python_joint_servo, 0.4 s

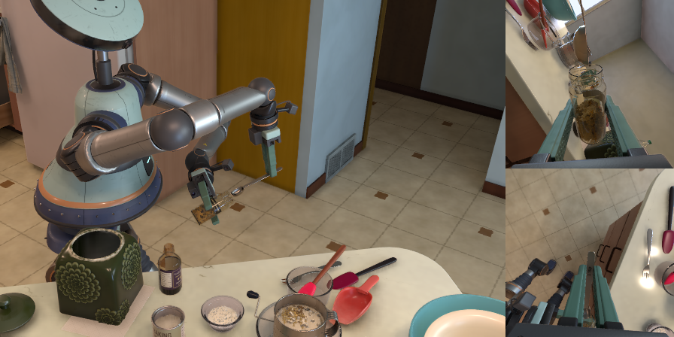R joints 124 28 -110 89 -65 79 26, 487 -108 196, 15 8 -99, 50 -87 0, 10. L joints 63 16 -93 115 -14 -27 -34, 344 -208 121, 29 -95 -9, -32 -18 93, 44. Torso joints 365. Camera 483 -1457 982, -3 86 -50, 100 5 4
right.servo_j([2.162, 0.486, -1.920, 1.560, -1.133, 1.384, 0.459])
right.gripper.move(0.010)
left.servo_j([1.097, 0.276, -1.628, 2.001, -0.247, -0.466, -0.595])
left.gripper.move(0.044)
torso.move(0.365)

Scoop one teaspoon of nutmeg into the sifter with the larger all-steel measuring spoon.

right.servo_j([2.186, 0.602, -1.938, 1.750, -1.168, 1.350, 0.528])
right.gripper.move(0.000)
left.gripper.move(0.034)
